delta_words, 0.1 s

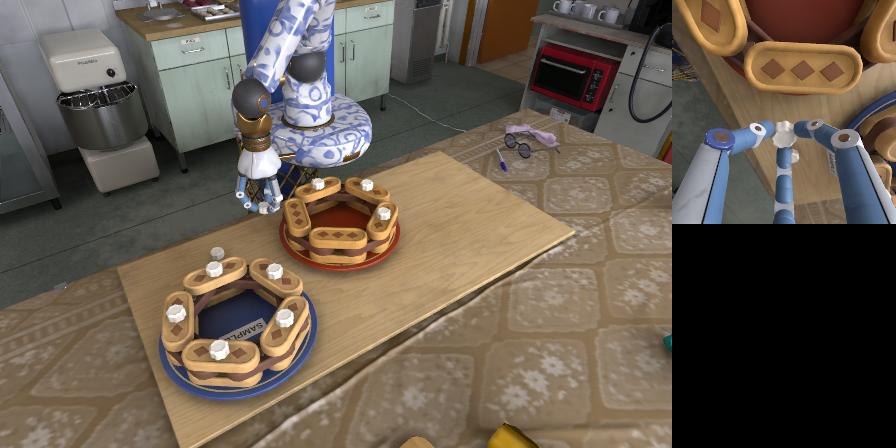R -167 585 814, -1 100 0, -23 0 -97, 27, tips 0 -21 147, 18 11 146, -19 11 147. Base. Camera 706, 0 62 78, 100 1 0

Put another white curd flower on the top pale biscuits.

R right 43 up 30 away 1 tipaway 0 close 15t500503499i498499499m504497499 B500500500
